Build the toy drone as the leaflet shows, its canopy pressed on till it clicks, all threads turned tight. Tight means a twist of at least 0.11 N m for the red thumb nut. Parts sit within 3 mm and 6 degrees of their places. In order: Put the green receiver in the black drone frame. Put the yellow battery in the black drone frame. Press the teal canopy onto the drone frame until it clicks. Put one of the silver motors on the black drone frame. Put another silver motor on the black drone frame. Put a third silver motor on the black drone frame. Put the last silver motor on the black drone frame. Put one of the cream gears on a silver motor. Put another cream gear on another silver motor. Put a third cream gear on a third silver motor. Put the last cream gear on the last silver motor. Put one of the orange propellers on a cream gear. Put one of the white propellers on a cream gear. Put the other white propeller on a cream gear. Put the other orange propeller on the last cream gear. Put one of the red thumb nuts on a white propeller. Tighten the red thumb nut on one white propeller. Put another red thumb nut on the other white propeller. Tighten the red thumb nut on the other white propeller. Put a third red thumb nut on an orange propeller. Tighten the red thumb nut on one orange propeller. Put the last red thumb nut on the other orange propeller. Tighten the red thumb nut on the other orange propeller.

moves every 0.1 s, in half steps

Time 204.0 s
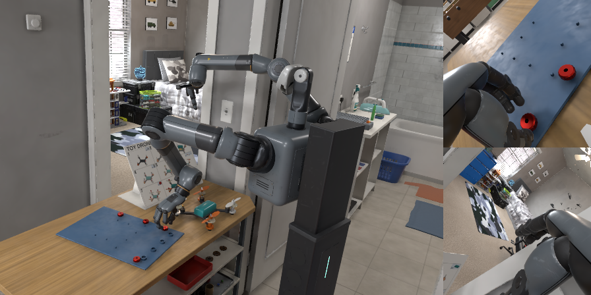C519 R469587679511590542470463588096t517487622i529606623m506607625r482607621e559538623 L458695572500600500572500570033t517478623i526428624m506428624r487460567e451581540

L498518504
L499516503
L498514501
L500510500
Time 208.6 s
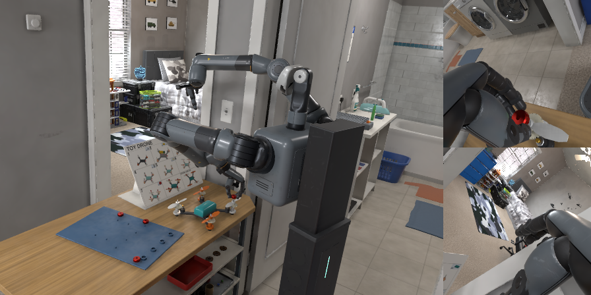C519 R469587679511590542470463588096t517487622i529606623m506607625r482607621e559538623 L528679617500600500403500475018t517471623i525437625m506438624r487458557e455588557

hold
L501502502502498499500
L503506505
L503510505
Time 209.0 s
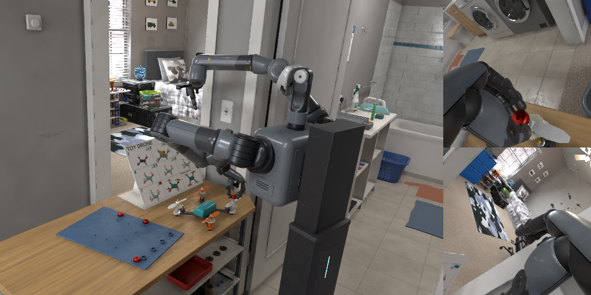C519 R469587679511590542470463588096t517487622i529606623m506607625r482607621e559538623 L528680618500600500403500474018t517471623i525437625m506438624r487458557e455588557

L503510505
L503508505
L502506503
L501506502
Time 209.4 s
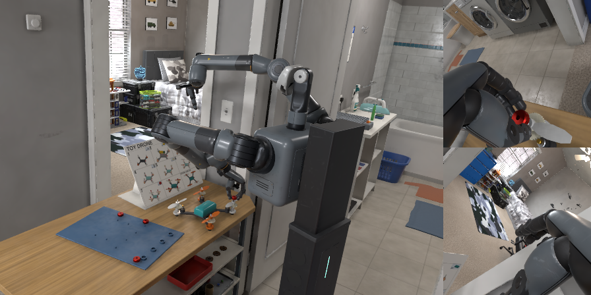C519 R469587679511590542470463588096t517487622i529606623m506607625r482607621e559538623 L529681619500600500403500474018t517472624i525437625m506438624r487458557e456590558

L498506501
L497502499
L498500497
L501500497
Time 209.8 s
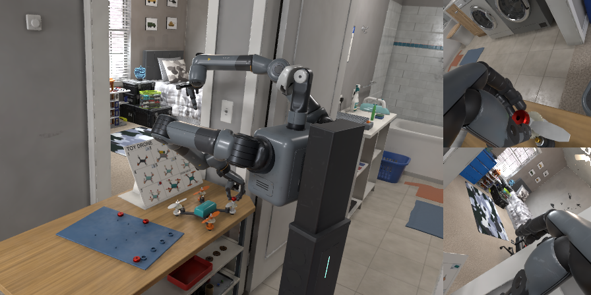C519 R469587679511590542470463588096t517487622i529606623m506607625r482607621e559538623 L528682619500600500403501474017t517472624i525437625m506438624r487458557e455590558

L502502496
L503502498
L504502500
L503506501
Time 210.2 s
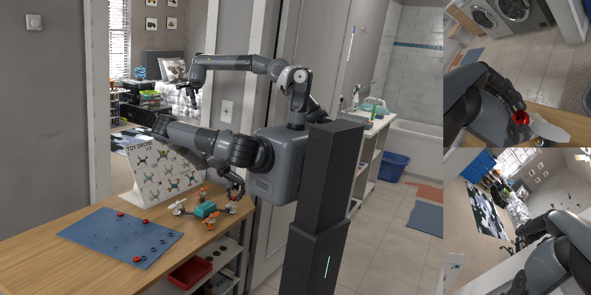C519 R469587679511590542470463588096t517487622i529606623m506607625r482607621e559538623 L529683618500600500403500474017t517472624i525438625m506438624r487458557e456590558

L500508500
hold
hold
hold
L500506500498524501500
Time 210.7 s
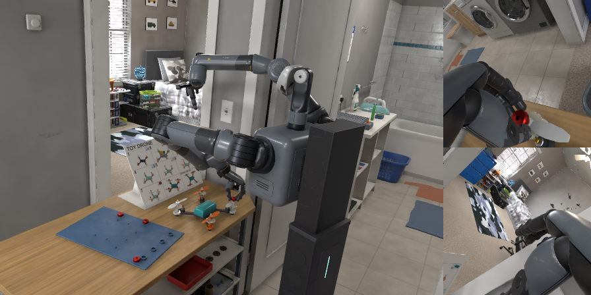C519 R469587679511590542470463588096t517487622i529606623m506607625r482607621e559538623 L529683619500600501403501474017t517472624i525438625m506439624r487458557e456590558

L500508500497550502500
L500508500497578502500
L500508500498600504500
L500506500497610502500
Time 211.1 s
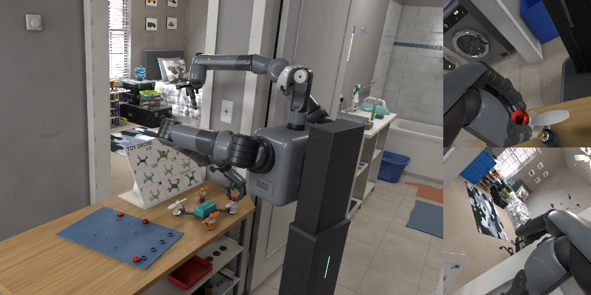C519 R469587679511590542470463588096t517487622i529606623m506607625r482607621e559538623 L528683618500600500404500529017t517472624i525438625m506439624r487458557e461596567

L501506502497612502500
L502506503498610504500
L502504503498610504500t499489497m500503499r500499499
L502504503498612504500
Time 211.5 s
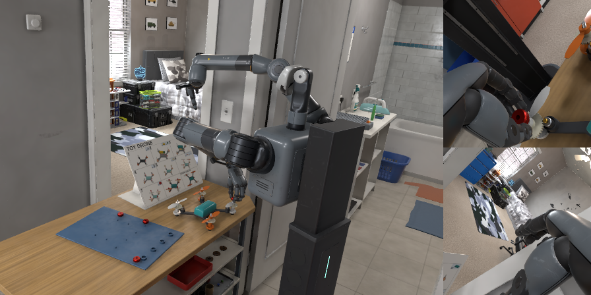C519 R469587679511590542470463588096t517487622i529606623m506607625r482607621e559538623 L528683619500600500457500590017t518472624i525437625m506439624r487458557e474596583

L504504502498612504500
L505504504498612504500e565468544
L505502504499612503500
L507502503499612503500
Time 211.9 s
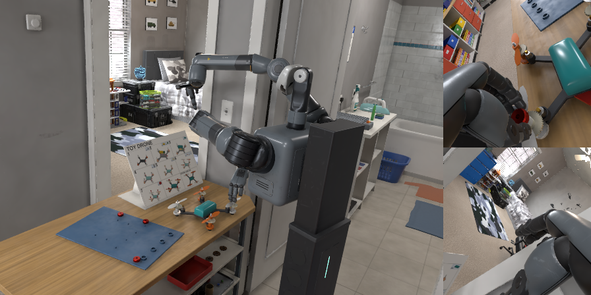C519 R469587679511590542470463588096t517487622i529606623m506607625r482607621e559538623 L528683619500600501539499592017t517471623i525436625m506437624r486457556e488590592

L507502503498612504500
L507502503498612504500
L507502503499612503500
L507502503499612503500t499492498i499508498
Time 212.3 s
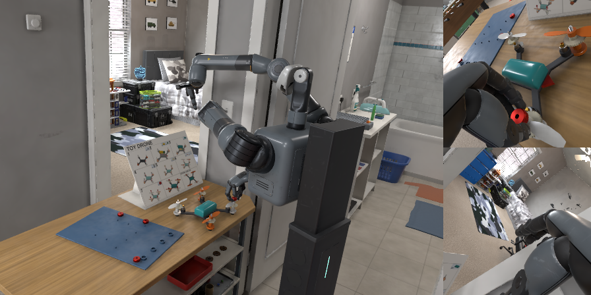C519 R469587679511590542470463588096t517487622i529606623m506607625r482607621e559538623 L528684619500600500595500532017t517470623i525436625m506437624r486457556e495581594

L507500503498612501500
L507500503497612502500
L506500501499612503500
L504500500499610503500
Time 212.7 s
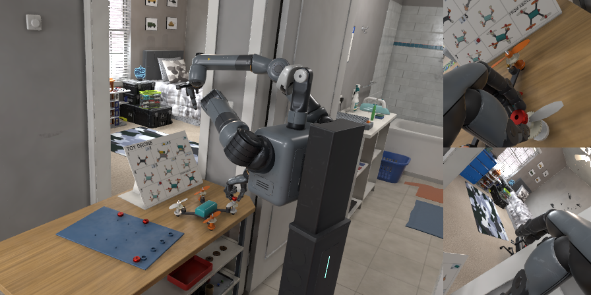C519 R469587679511590542470463588096t517487622i529606623m506607625r482607621e559538623 L529684619500600500587500450017t515471623i525437625m506437624r486457556e496569591

L503500498499610503500t502491498i500506498
L502500499499610503500
L501500497499604503500
L501500497499584503500
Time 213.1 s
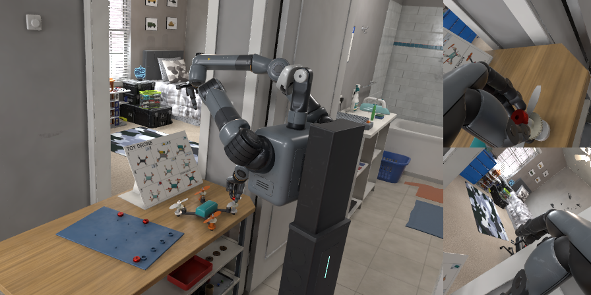C519 R469587679511590542470463588096t517487622i529606623m506607625r482607621e559538623 L529684619500600500522500402017t516471623i525437625m506437624r486457556e493558585

L501500497498562501500
L499500498498532501500
L500500500500510500500
L500500500
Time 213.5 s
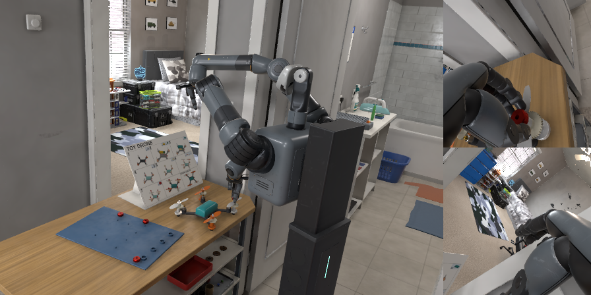C519 R469587679511590542470463588096t517487622i529606623m506607625r482607621e559538623 L529684619500600500492500400017t516471623i525437625m506437624r486457556e491556583

hold
L500500500500498500500t501493499i500505499m500504499
L500500500500496500500t500498500i500502500m500501500
L500500500500492500500t500501500i500499500m500499500
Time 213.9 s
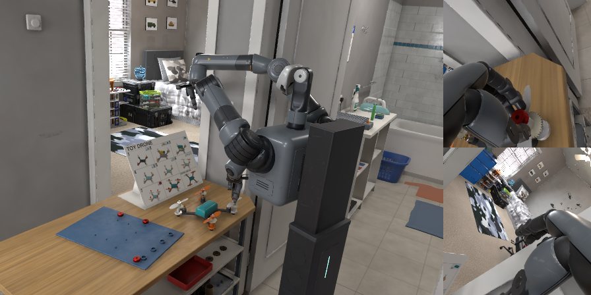C519 R469587679511590542470463588096t517487622i529606623m506607625r482607621e559538623 L529684619500600500493500400018t516471624i525436625m506437625r486457556e491556583

L500500500500480500500t500501500i500499500m500499500
L500500500502468499500t500502500i500498500m500498500e515506512
L503500501502458499500t500502500i500498500m500498500
L501500502502446499500t500506500i501493500m500494500r500501502
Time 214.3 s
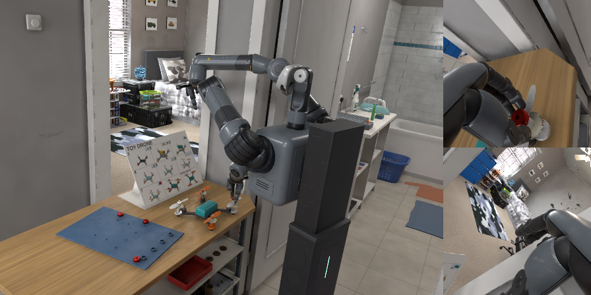C519 R469587679511590542470463588096t517487622i529606623m506607625r482607621e559538623 L529684619500600500516500401023t516474624i525434625m506434625r486457556e493557585

L501500502501424497500m500494500r500501505
L501500502501406497500t500503500r500501505
L501500502501398497500i500499500r500501505
L500500500501396497500t501500500r500501505
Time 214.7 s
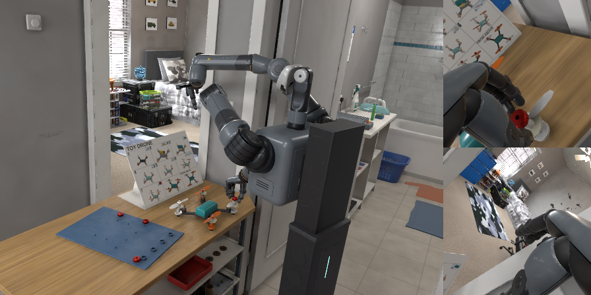C519 R469587679511590542470463588096t517487622i529606623m506607625r482607621e559538623 L529683619501600500574500433033t516478624i526428625m506429625r487458562e495566590

L498500501501394497500r500501504e514550522
L498500501502394499500r500501503
L498500501502396499500
L497500499501396497500r500500501
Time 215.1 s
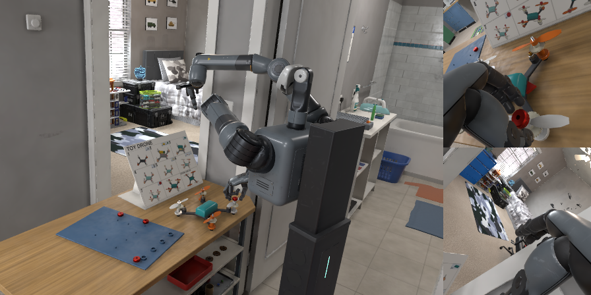C519 R469587679511590542470463588096t517487622i529606623m506607625r482607621e559538623 L529683619500600501600500507033t517478624i526428625m506429625r487460566e496577594

L497500499501396497500
L497500499501396497500
L497502499501396497500
L497502499501396497500
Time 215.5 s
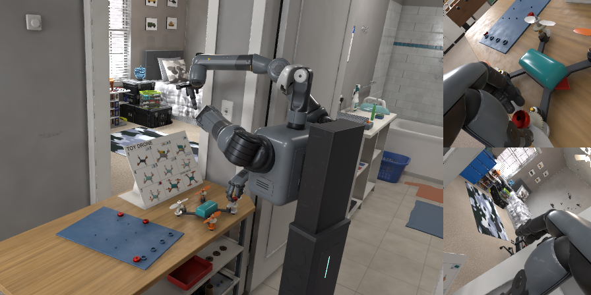C519 R469587679511590542470463588096t517487622i529606623m506607625r482607621e559538623 L529683619500600500564500577033t517478624i526428625m506429625r487460567e491588593

L496500498502396496500
L496500498503396498500
L498500497502396499500e444520464
L498500497503396498500
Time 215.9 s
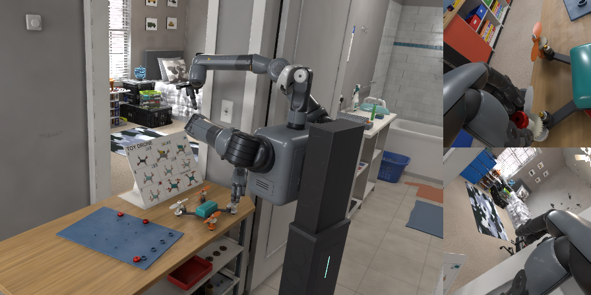C519 R469587679511590542470463588096t517487622i529606623m506607625r482607621e559538623 L528683619500600500489500599033t517478624i526428625m506429625r487460567e481594588

L499500498503396498500
L499500498502396496500
L499500498502396496500
L498500497505396497500e437494431
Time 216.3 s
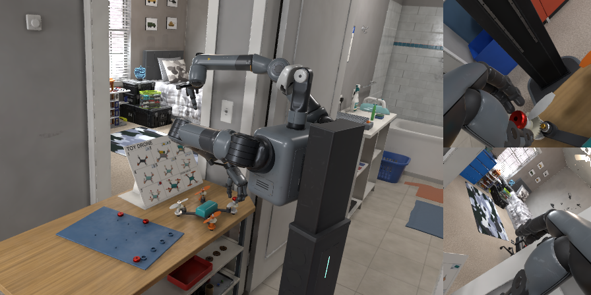C519 R469587679511590542470463588096t517487622i529606623m506607625r482607621e559538623 L528682619499600499421500561033t517478624i526428625m506429625r487460567e466597575

L499500498505396497500
L501498497505400497500
L502498499503418498500
L502498499503442498500
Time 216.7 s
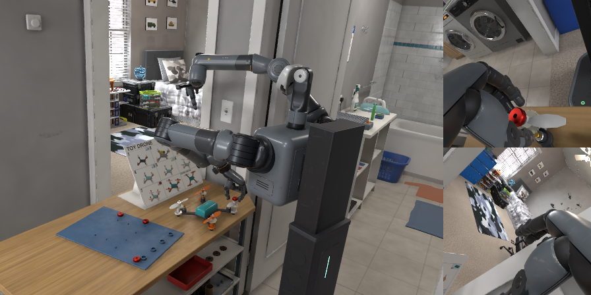C519 R469587679511590542470463588096t517487622i529606623m506607625r482607621e559538623 L528682618500600499400500492033t517478624i526428625m506428625r487460567e457593561

L502498499503470498500
hold
hold
hold
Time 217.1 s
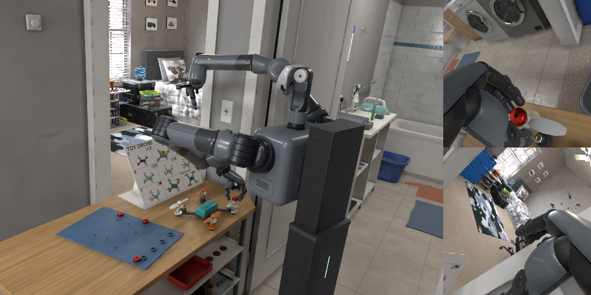C519 R469587679511590542470463588096t517487622i529606623m506607625r482607621e559538623 L529682618500600500402500479033t517478624i526428625m506428625r487460567e456591559

L507500503t500495500i499507500m500506500
L510500505
L508500505t500495500i499507499m500506500
L504500502500502500500t500496500m500504500
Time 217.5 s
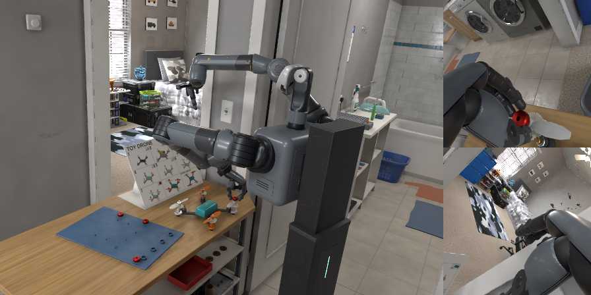C519 R469587679511590542470463588096t517487622i529606623m506607625r482607621e559538623 L530682619500600500402500479022t517474624i525436625m506435625r487460567e456592560

Lt500500499m500501500
L500500500500502500500t500491498i500506499m500504498r500500499
Lt502479494i499511497m500509496r500500497
L502498499500506500500t502478494i499511497m500509496
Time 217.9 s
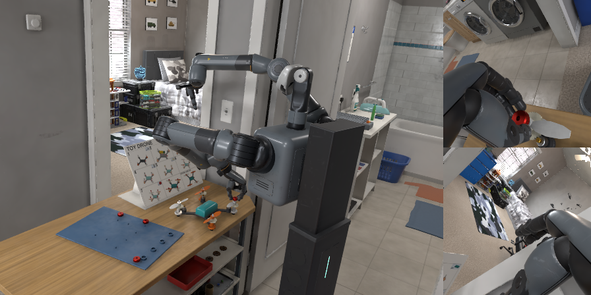C519 R469587679511590542470463588096t517487622i529606623m506607625r482607621e559538623 L530682619500600500402500481017t517472623i525438624m506438624r487460565e456592560

L502498499498524501500t502481494m500507497r500500497
L500500500499548503500t501483495r500500497
L501500502499576503500t501484495m500506498r500500497
L501500502497598502500r500500497
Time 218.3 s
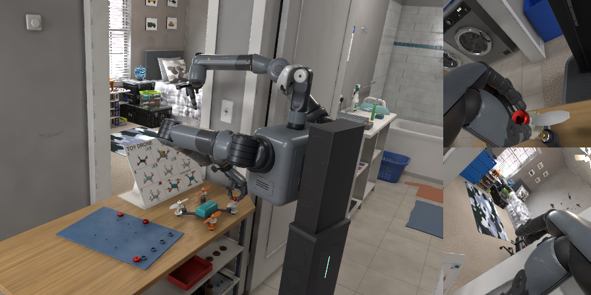C519 R469587679511590542470463588096t517487622i529606623m506607625r482607621e559538623 L530682619500600500403500526017t517471623i525438625m506438624r487460561e459595566

L501500502497606502500r500500497
L501500502498608504500t501485496
L502500503498608504500t501486496i499509497m500505498r500499498
L502500503498610504500t501487496r500499498
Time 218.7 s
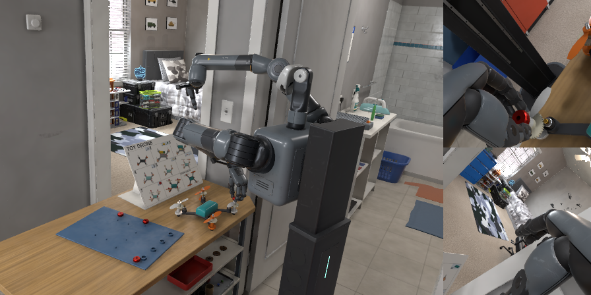C519 R469587679511590542470463588096t517487622i529606623m506607625r482607621e559538623 L529683619501600500453500588017t518471623i525438625m506438624r487459558e472597581

L502500503499610503500t500488497i499508498m500504499
L504500502499608503500t500489497r500499499
L504498502499608506500
L504498502499610506500r500499499e557460530
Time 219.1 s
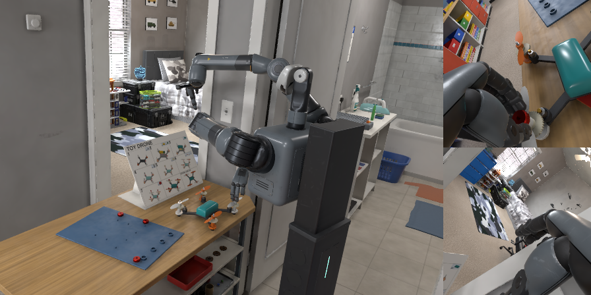C519 R469587679511590542470463588096t517487622i529606623m506607625r482607621e559538623 L530683620501600500533500594017t518471623i525437625m506438624r487458557e486593591

L503500501499610503500t500490498i499508498m500503499
L503500501499610503500t500491498i499507498
L503498501500610504500t500492498
L503498501500610504500t500493498i500506498m500502499
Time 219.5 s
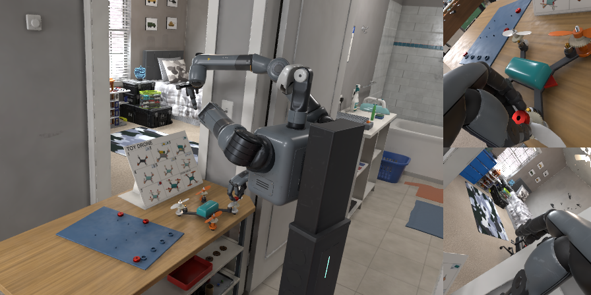C519 R469587679511590542470463588096t517487622i529606623m506607625r482607621e559538623 L530683620500600500592500539018t517472624i525437625m506437624r486457556e495584594

L503498501499608503500t499494498
L503498501499608503500r500500501
L503498501499610503500t500492498m500503499
L503498501499610503500t501489497i499508497m500504498
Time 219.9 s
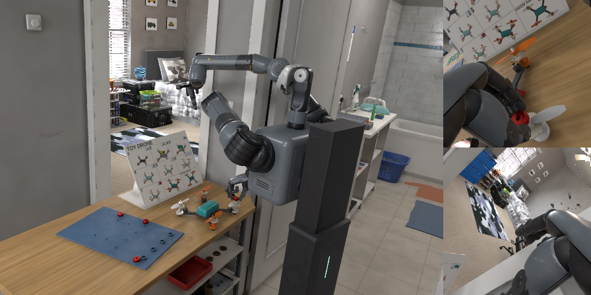C519 R469587679511590542470463588096t517487622i529606623m506607625r482607621e559538623 L530683620500600500591500458018t517472623i525438625m506437624r486457557e497572593

L502498499499608503500t501486496i499509497m500506498
L501498497499606503500
L501498497499606503500t502485496i499509497m500506498
L499498498499604503500r500500499
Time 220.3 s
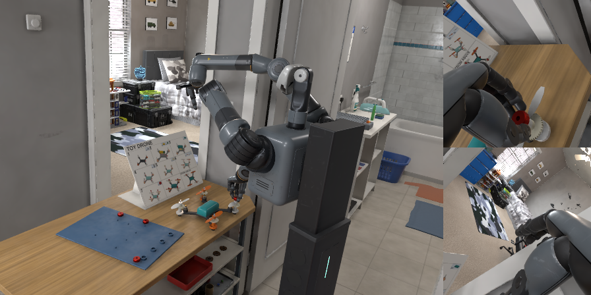C519 R469587679511590542470463588096t517487622i529606623m506607625r482607621e559538623 L531683620500600500530500405017t517471623i525438624m506438624r486457557e494561587

L498498497498584501500
L498498497498560501500
L497498499500532500500t501486496m500505498
hold
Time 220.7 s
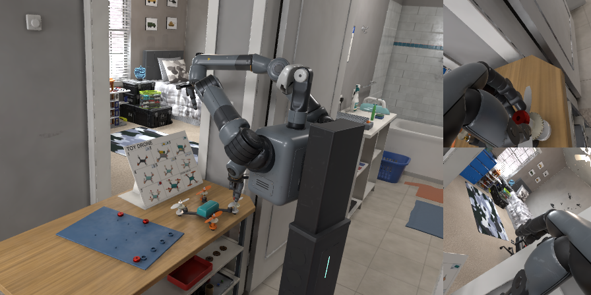C519 R469587679511590542470463588096t517487622i529606623m506607625r482607621e559538623 L531683619500600500492500400017t517471623i525438624m506438624r486457556e490556583

Lt500489498i499508498m500504499
L498500501500498500500t500491498i499506498m500502499
Lt500493498i500505498
L500498500500496500500t500498499i500502499m500501499
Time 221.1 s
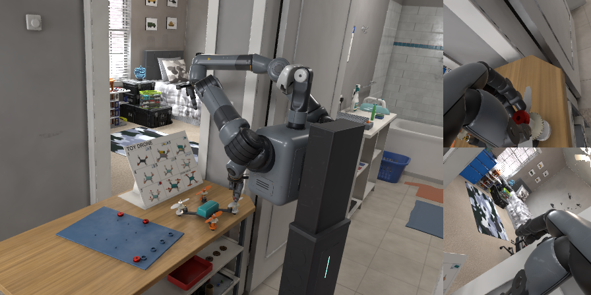C519 R469587679511590542470463588096t517487622i529606623m506607625r482607621e559538623 L530683619500600500493500400018t517472623i525437624m506437624r486457556e490556583

L500498500500492500500t500501500i500500499m500500499
L500498500500480500500t500501500i500499500m500499500e513502506
L501500502502468499500t500501500i500498500m500498500
L501500502502458499500t500502499i500498500m500497500
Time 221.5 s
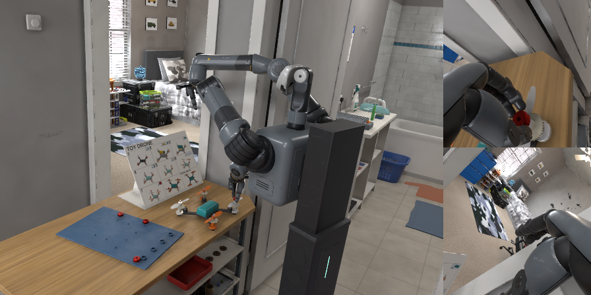C519 R469587679511590542470463588096t517487622i529606623m506607625r482607621e559538623 L530683620500600500512500401022t517474623i525436624m506436624r486457556e492557584

L501500502502446499500t500505500i501493500m500493500r500501502
L501500502501426497500t500506500r500501505e522526524
L501500502501406497500t500504500m500495500r500503506
L501500502501396497500t500500501r500502506
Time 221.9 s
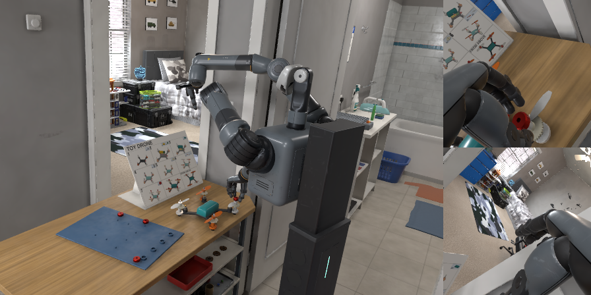C519 R469587679511590542470463588096t517487622i529606623m506607625r482607621e559538623 L530683620500600500567500426034t517479623i526429624m506429624r487460561e495563589

L500500500501394497500t500499500r500501505
L500500500499396498500r500500504
L499502498499396498500t500499500
L497502499502394499500
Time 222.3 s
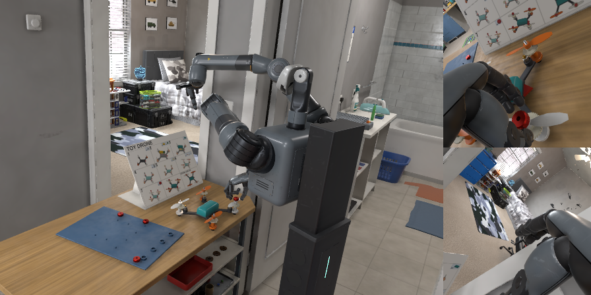C519 R469587679511590542470463588096t517487622i529606623m506607625r482607621e559538623 L530683620500600500600500497033t517478623i526429624m506428624r487460566e497575593

L498500501502396499500
L497500499501396497500
L497502499501396497500
L497502499501396497500
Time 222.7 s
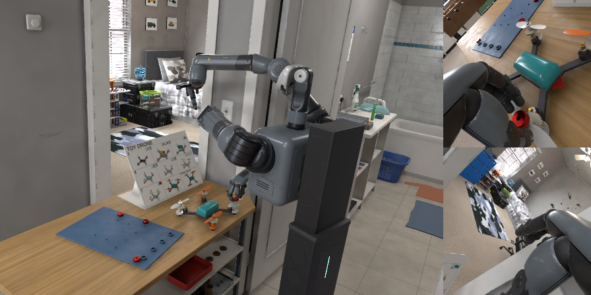C519 R469587679511590542470463588096t517487622i529606623m506607625r482607621e559538623 L530683620500600500571500570033t517478624i526429624m506428624r487460566e494586594

L496500498503396498500e465532486
L496500498503396498500
L496502498502396496500
L498502497502396496500
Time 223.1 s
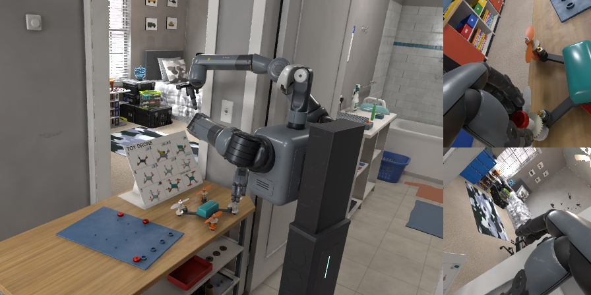C519 R469587679511590542470463588096t517487622i529606623m506607625r482607621e559538623 L530683620500600500499500600032t517478624i526429624m506428624r487460566e485594590

L499502498502396499500
L499500498502396499500
L499500498502396496500
L499500498504396495500e430498430
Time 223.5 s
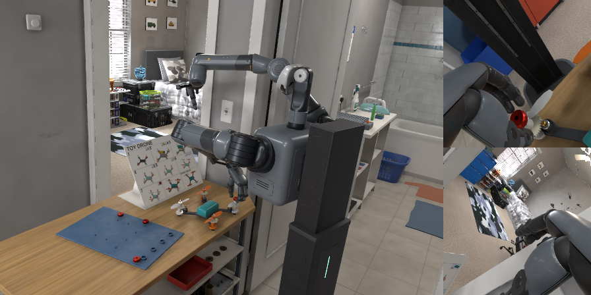C519 R469587679511590542470463588096t517487622i529606623m506607625r482607621e559538623 L530682619499600499434500576032t517478624i526429624m506428624r487460566e471598579

L501500497505396497500
L501500497503396498500
L501500497503400498500
L501498497505418497500
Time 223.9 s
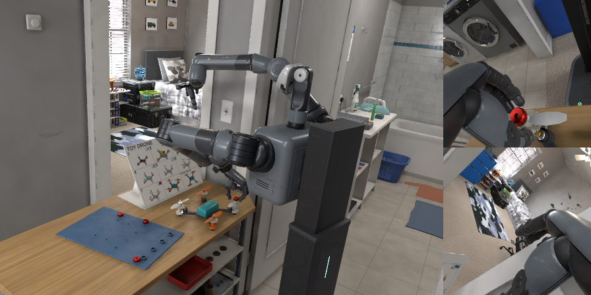C519 R469587679511590542470463588096t517487622i529606623m506607625r482607621e559537623 L530683619500600499400500498032t517478624i526429624m506428624r487460566e459595564

L502498499505442497500
L502498499503470498500
hold
hold
